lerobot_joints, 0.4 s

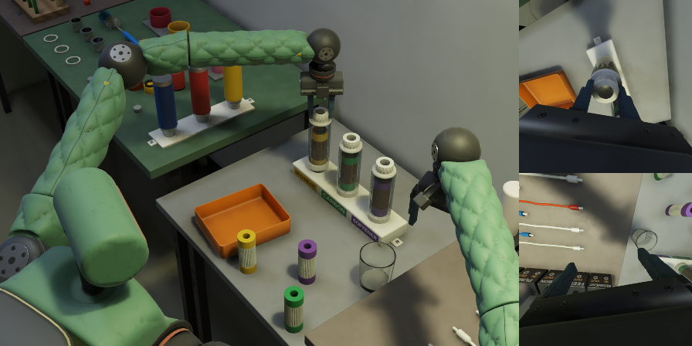R joints 154 69 -129 114 -63 102 -140, 591 -453 233, 0 0 -100, 0 100 0, 110. L joints 116 19 -111 72 -63 87 83, 920 34 135, 0 0 -100, 58 -81 0, 41. Torso joints 510. Camera -467 -785 1292, 61 45 -65, 58 -81 -2
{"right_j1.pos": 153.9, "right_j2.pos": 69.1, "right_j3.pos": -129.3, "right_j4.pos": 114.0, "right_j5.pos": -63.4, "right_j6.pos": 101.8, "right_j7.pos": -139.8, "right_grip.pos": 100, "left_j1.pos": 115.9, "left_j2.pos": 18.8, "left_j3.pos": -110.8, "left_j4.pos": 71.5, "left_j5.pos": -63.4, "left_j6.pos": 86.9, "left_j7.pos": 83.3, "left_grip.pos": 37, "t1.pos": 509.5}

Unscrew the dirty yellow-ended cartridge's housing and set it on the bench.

{"right_j1.pos": 153.9, "right_j2.pos": 69.1, "right_j3.pos": -129.3, "right_j4.pos": 113.9, "right_j5.pos": -63.4, "right_j6.pos": 101.8, "right_j7.pos": -139.8, "right_grip.pos": 100, "left_j1.pos": 119.4, "left_j2.pos": 17.4, "left_j3.pos": -117.0, "left_j4.pos": 71.4, "left_j5.pos": -58.2, "left_j6.pos": 83.7, "left_j7.pos": 130.4, "left_grip.pos": 27, "t1.pos": 508.2}
